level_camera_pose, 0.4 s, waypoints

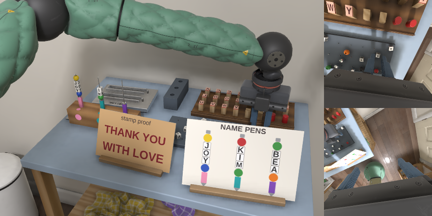R 357 225 442, 0 100 0, 85 0 -52, 110. L 234 506 686, 0 100 0, 92 0 -40, 19. Camera 553, -2 54 84, 100 3 0
R589556361500600500585500448110 L558626421500600500592500460019

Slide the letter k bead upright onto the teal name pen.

L558631421500600500592500460019
